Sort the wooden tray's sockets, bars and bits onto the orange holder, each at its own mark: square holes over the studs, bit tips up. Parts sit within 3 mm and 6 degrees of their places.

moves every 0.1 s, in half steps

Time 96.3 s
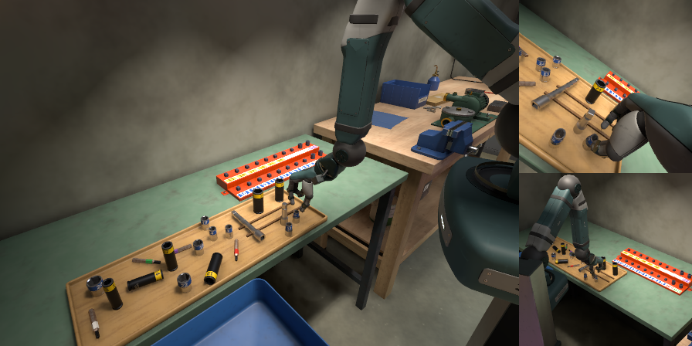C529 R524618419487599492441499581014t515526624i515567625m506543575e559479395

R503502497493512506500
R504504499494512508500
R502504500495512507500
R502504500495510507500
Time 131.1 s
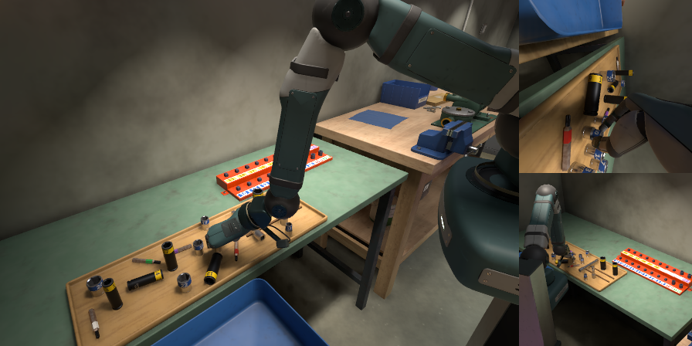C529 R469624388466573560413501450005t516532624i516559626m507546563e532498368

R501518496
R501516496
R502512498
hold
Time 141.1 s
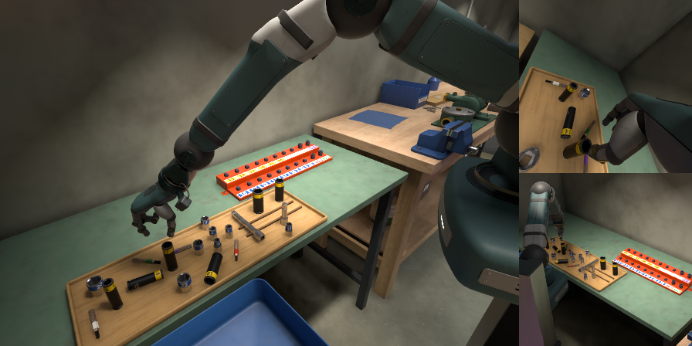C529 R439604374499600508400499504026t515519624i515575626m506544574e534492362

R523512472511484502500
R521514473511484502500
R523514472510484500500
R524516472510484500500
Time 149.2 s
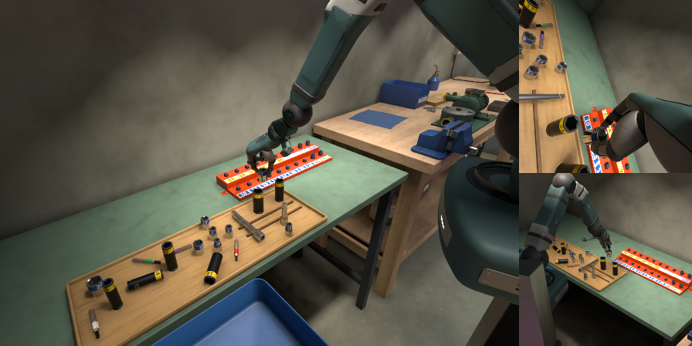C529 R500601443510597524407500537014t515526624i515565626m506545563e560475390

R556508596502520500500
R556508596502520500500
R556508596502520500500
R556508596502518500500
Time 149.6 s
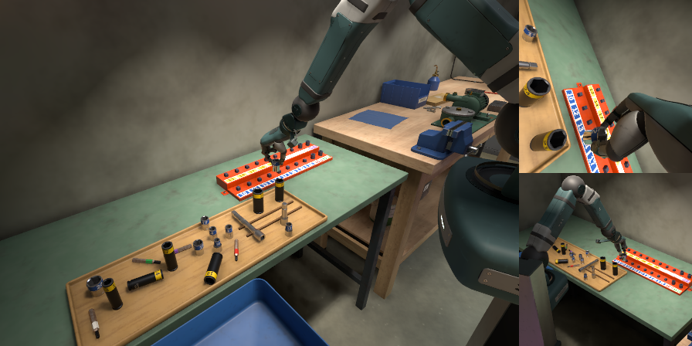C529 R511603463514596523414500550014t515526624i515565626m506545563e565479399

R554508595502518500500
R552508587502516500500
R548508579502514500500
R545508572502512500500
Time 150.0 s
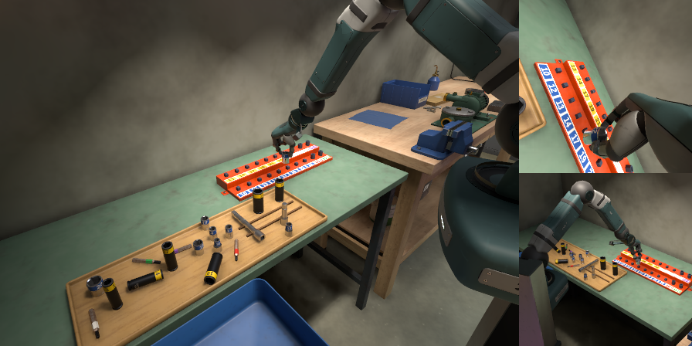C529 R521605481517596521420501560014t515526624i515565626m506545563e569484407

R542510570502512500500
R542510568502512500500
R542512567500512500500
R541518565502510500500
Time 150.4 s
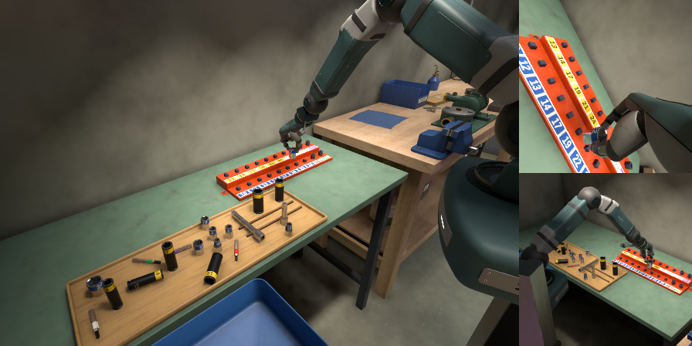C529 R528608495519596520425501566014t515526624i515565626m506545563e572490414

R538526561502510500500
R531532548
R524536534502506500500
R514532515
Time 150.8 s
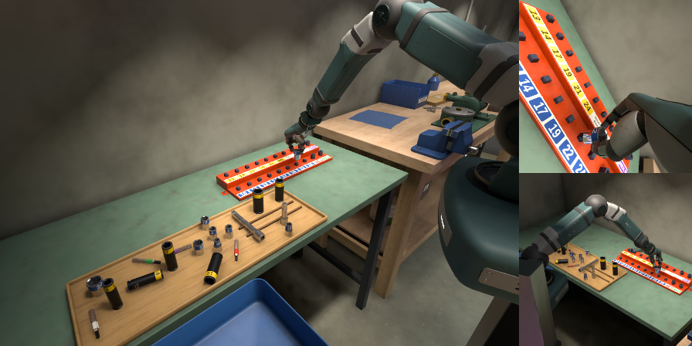C529 R533615504520596519428501570014t515526624i515565626m506545563e574498420

R507524505
hold
R504502499
hold
R503500497500500500500
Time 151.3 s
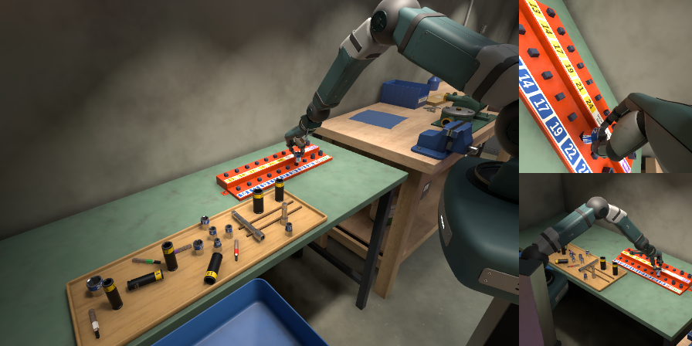C529 R534617505520596520429500570014t515526624i515565626m506545563e573501422

hold
R504498499
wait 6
R506498499
Rt502511497i501490497
R504498499
hold
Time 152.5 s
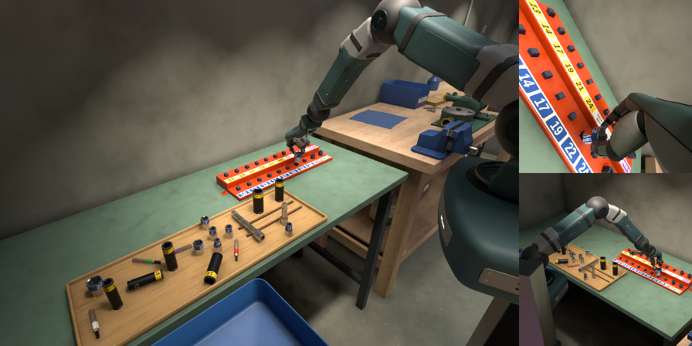C529 R534617505520596519429500570014t516526624i515565625m506545563e573501422

hold
hold
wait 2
R500502500
R498504502498502502500
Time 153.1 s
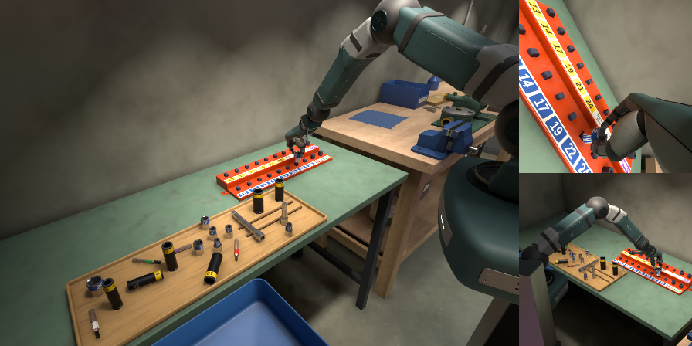C529 R534617505520596519429500570014t516526624i515566625m506545563e573501422

R500506502
R502508500
R504508499
R504506499
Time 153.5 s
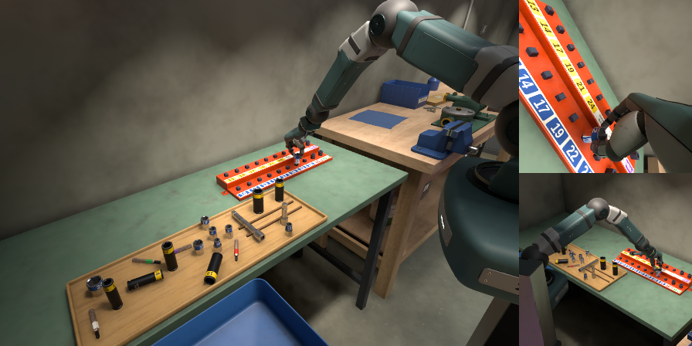C529 R533619505519596519429500571014t516526624i515565625m506545563e573503422

hold
hold
hold
hold
hold
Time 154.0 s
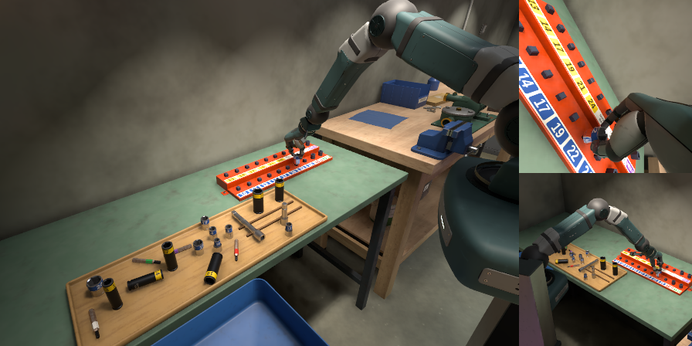C529 R533620505519596519429500571014t516526624i515566625m506545563e573503422

R503506497
R503512497t500510498
R503514497
R504510499
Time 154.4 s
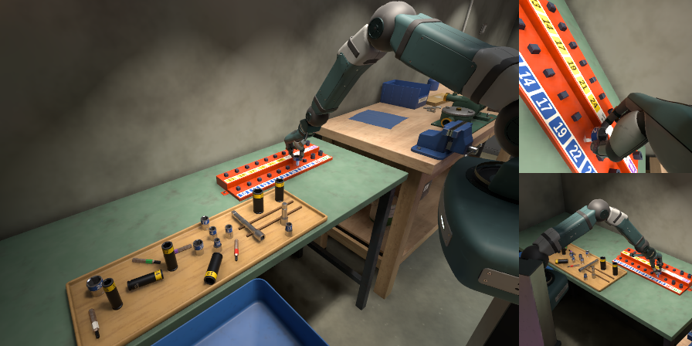C529 R533622505519596519429500571014t516526624i515566625m506545563e573504423

hold
hold
R503500497
hold
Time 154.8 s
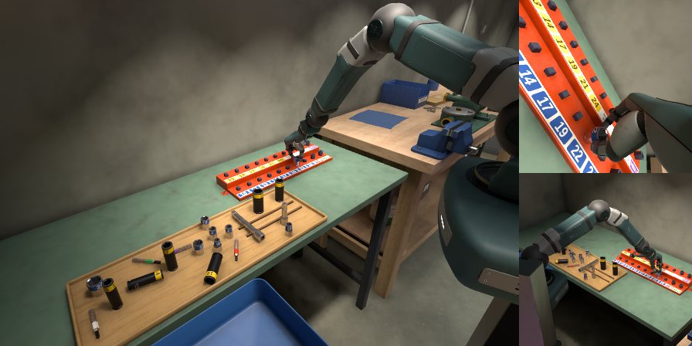C529 R533622505519596519429500571014t515526624i515566625m506545563e573505423

hold
hold
R504500499t500505499i501495499
Rt500499500i500499500
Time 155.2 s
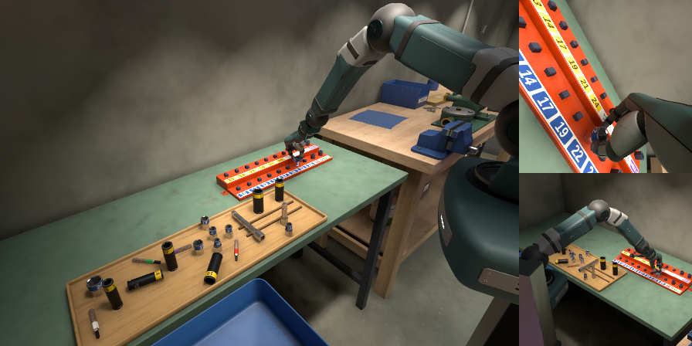C529 R533622505519596519429500571015t515526624i515566626m506545563e573505423

Rt500498500i500502500
Rt500496500i500504500
Rt500494500i500507500m500500502
Rt500496500m500499507
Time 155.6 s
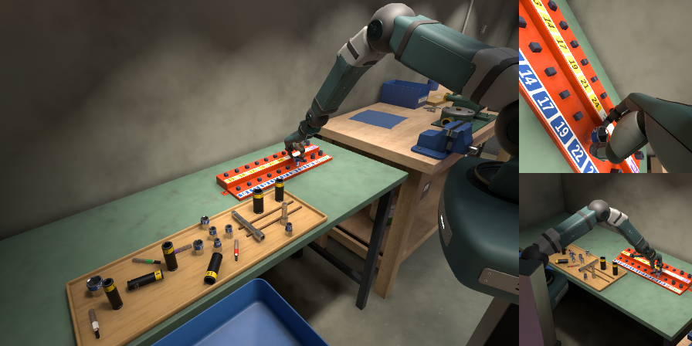C529 R533622505519596519429500571022t515521624i515572626m506545564e573505423

Ri500503500m500498508
Rm500499507
Rm500500505
Rm500500502
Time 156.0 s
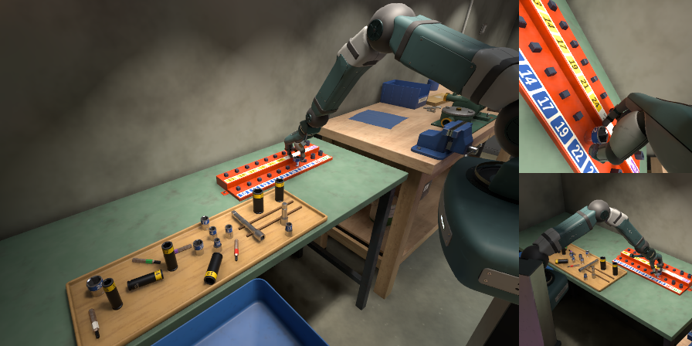C529 R533622505519596519429500571024t515520624i515574626m506543573e573505423

R504488499m500500502
R504470499
R496458491
R482454475498496502500
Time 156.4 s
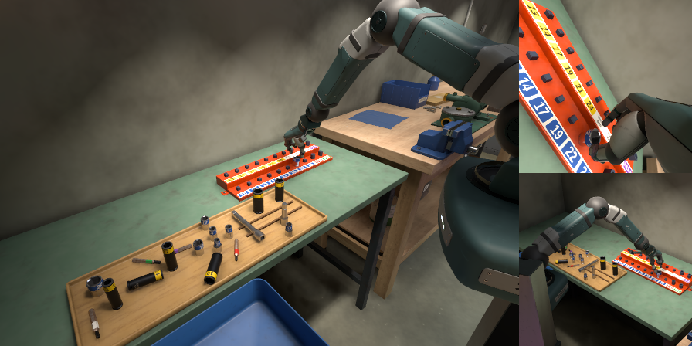C529 R532616504519596519429500570024t515520624i515574626m506543574e573501422

R467460462498496502500
R457472452497494503500
R453484447497494503500
R451492445497494503500
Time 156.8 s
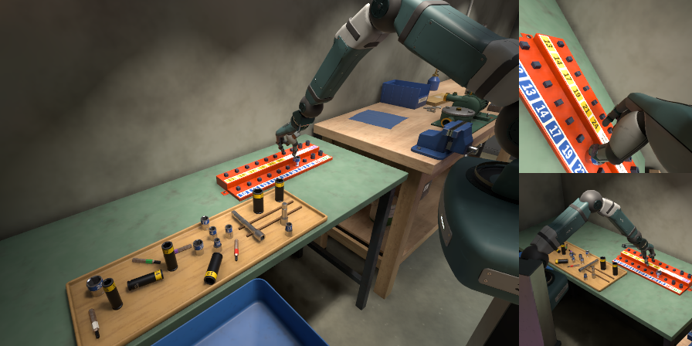C529 R523611494516597518426500567024t515520624i515574626m506543574e570494416

R451496445497494505500
R449498446497492505500
R447498444497492503500
R443500439497492503500
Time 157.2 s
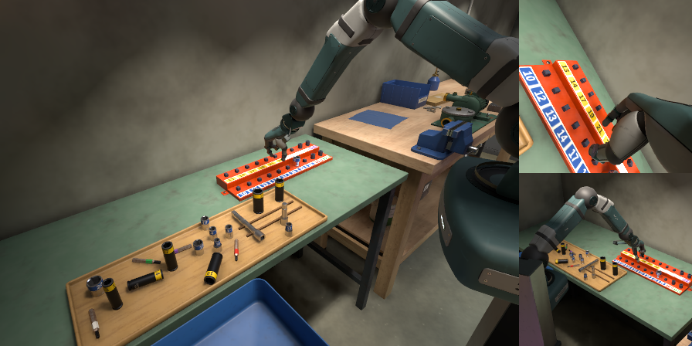C529 R511610483513598516422499563024t515520624i515574626m506543574e565492411

R438502432495492505500
R430502425495490505500
R425500422495488505500
R425500420495488503500
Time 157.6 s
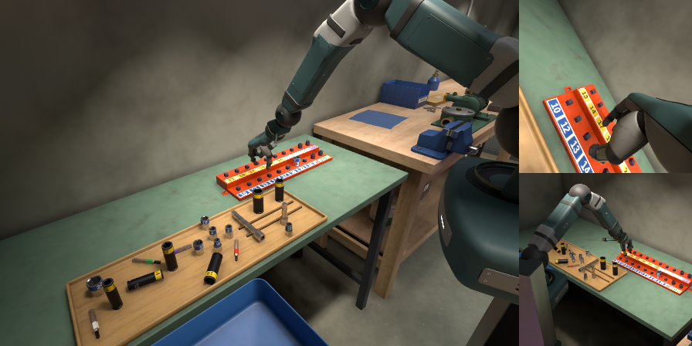C529 R496611467509599514418499557024t515520624i515574626m506543574e558491405

R425502420495490503500
R425502420495490505500
R425502420495490503500
R425500420495490503500
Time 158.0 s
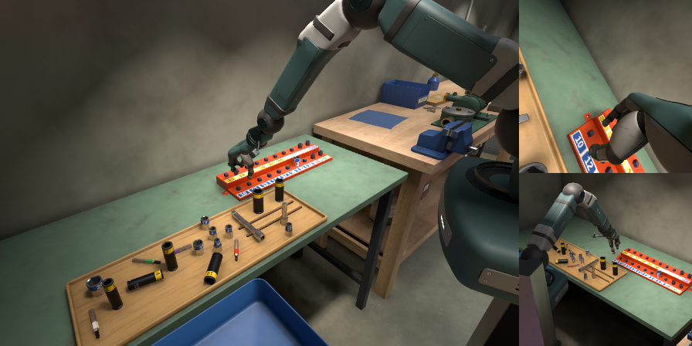C529 R480611451505599510414499551024t515520624i515574626m506543574e551491398

R425502421495490503500
R424502419495490503500
R428502424495490503500
R435500430495492503500
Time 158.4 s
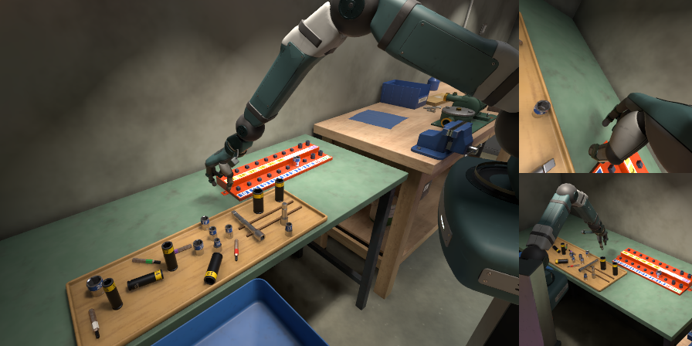C529 R465611436503600507410499544024t515520624i515574626m506543574e544494391

R441502437495492503500
R446502440497494503500
R449504444497494503500
R451506445496494501500
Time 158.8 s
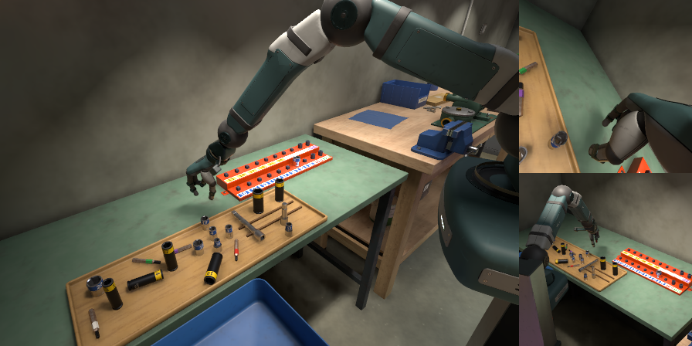C529 R453612424501600503408500540024t515520624i515574626m506543574e539497386

R451508445496494501500
R451510445496494501500
R456516450497496503500
R461524455497496503500
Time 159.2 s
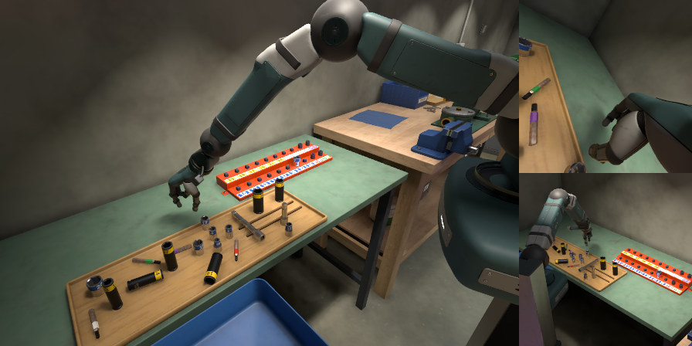C529 R443615414500600501407500537024t515520624i515574626m506543574e534503381

R473526469
R486524483
R496516493
hold
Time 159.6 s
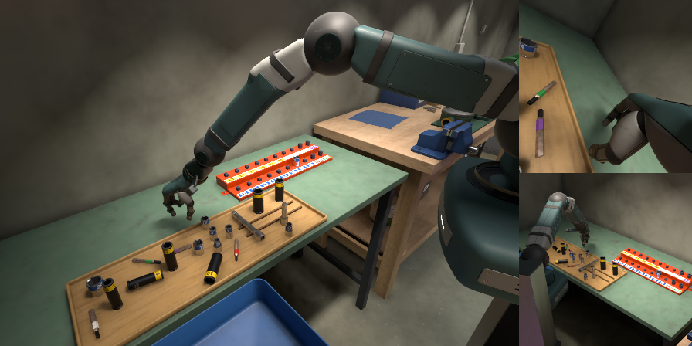C529 R440619411500600500407500536024t515520624i515574626m506543574e531508380

hold
hold
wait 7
R506486490500498500500t500503500i500496499
R512476481t500507499i501492499m500500498
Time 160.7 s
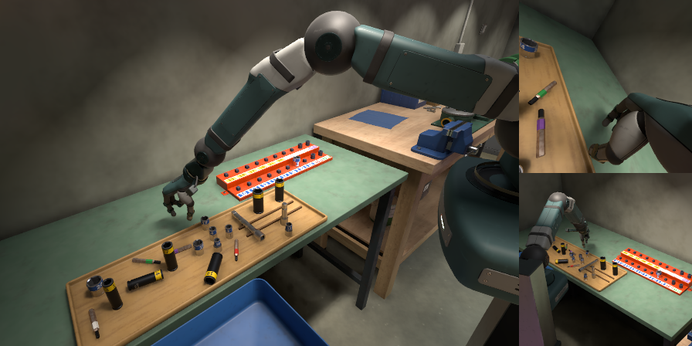C529 R440619410500600500406500535023t515520624i515573625m506543574e532507380

R522474469500496500500t500502500i500497500m500501500
R530484459500496500500i500501500
R532492452500494500500m500500501
R534498449500494500500
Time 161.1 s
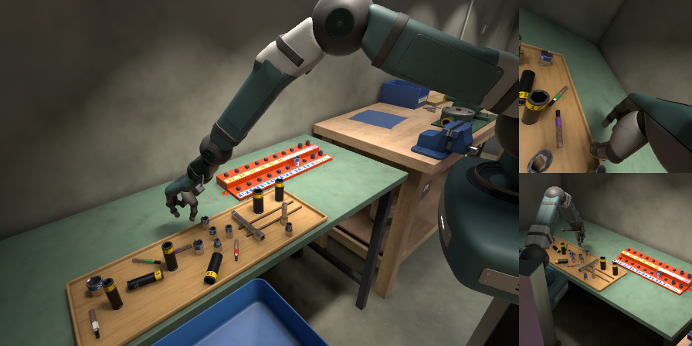C529 R446615403500600500405500532019t515523624i515571625m506544574e534499376

R534502449500494498500
R533508447500494498500
R533514447500494500500
R532518450500494500500
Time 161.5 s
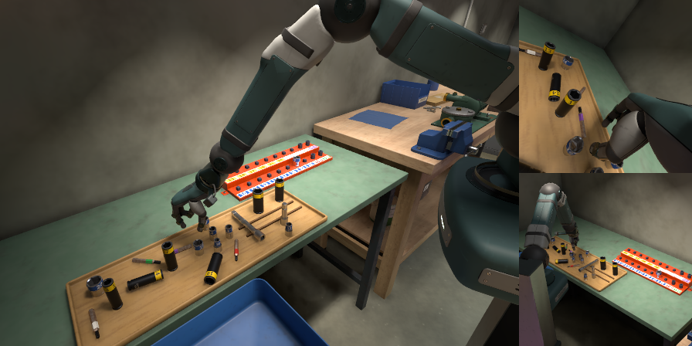C529 R453616392500600500404500528020t515523624i515571625m506543574e535494372

R526530461
R517538474500496500500
R507534486
R503522493
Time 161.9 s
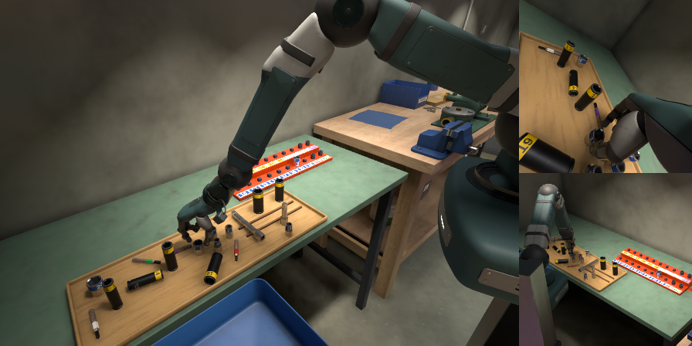C529 R456623387500600500403500525020t515523624i515571625m506543574e533497370

hold
hold
hold
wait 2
R499500496
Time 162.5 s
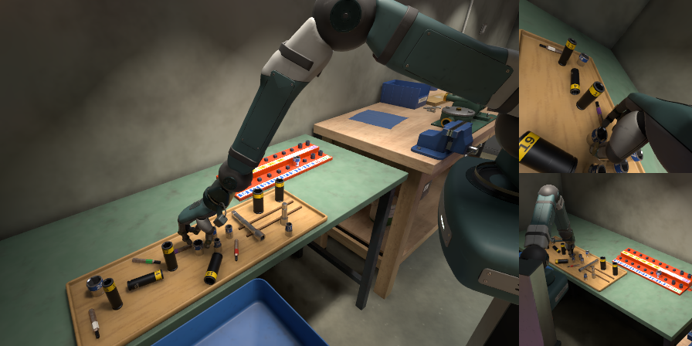C529 R456624387500600500403500525020t515523624i515571625m506543574e533498371

hold
hold
hold
Rt500505500i500496500
hold
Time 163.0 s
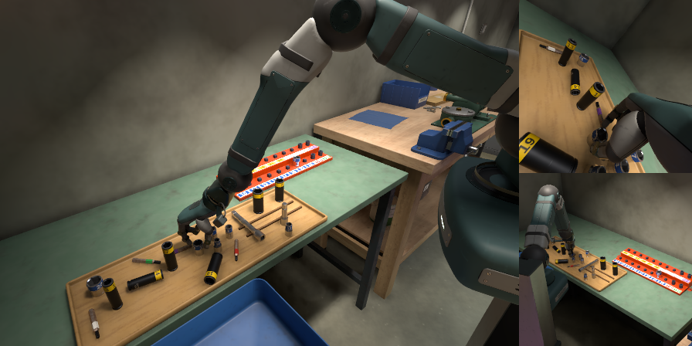C529 R456624387500600500403500525017t515525624i515569625m506543574e533498370

Rt500505500
Rt500504500i500496500
Rt500504500
Rt500499500i500496500
Rt500503499i500498499
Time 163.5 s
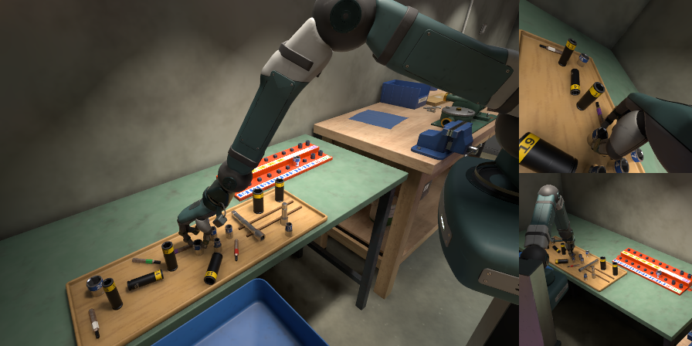C529 R456624387500600500403500525012t515528625i515566625m506543574e533498370

Rt500504499i500497499m500500497
Rt500506499i500497499
Rm500500497
Rm500500497
Ri500496499m500500497
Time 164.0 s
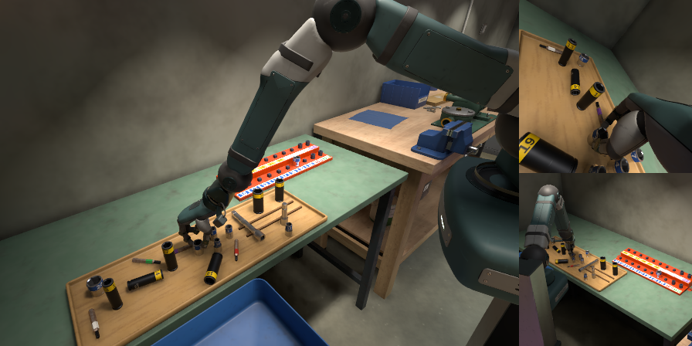C529 R456624387500600500403500525011t515529624i515566625m507543570e533498370

Ri501496499
Rm500501498
R502502498506494499500i501495499
R502504498512482497500t500505499
